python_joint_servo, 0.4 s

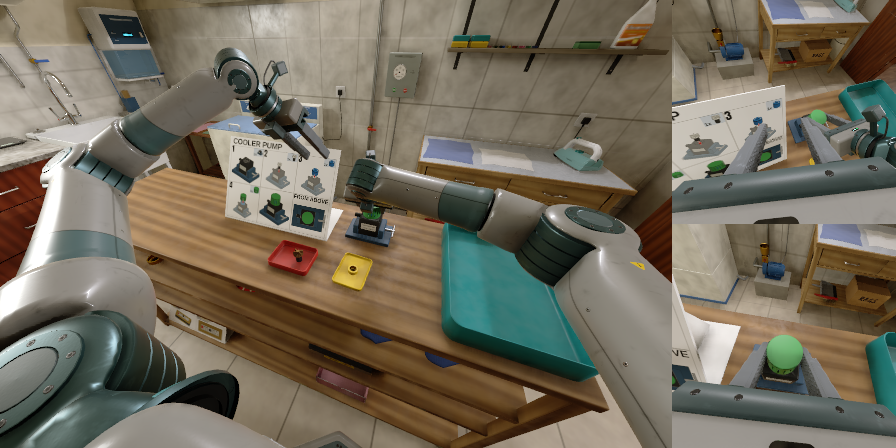R joints 89 -10 -90 78 -132 81 80, 707 235 962, 66 13 -74, 19 -98 0, 56. L joints 92 72 -64 111 88 -78 -138, 634 399 1136, 60 -24 -76, -6 -96 26, 62. Torso joints 647. Camera 127 45 1383, 67 38 -63, 49 -87 0
right.servo_j([1.557, -0.168, -1.571, 1.361, -2.311, 1.411, 1.398])
right.gripper.move(0.056)
left.servo_j([1.609, 1.248, -1.115, 1.937, 1.535, -1.354, -2.406])
left.gripper.move(0.062)
torso.move(0.647)

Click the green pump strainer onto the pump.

right.servo_j([1.564, -0.163, -1.561, 1.363, -2.290, 1.415, 1.386])
right.gripper.move(0.040)
left.servo_j([1.611, 1.247, -1.114, 1.936, 1.536, -1.357, -2.405])
torso.move(0.646)
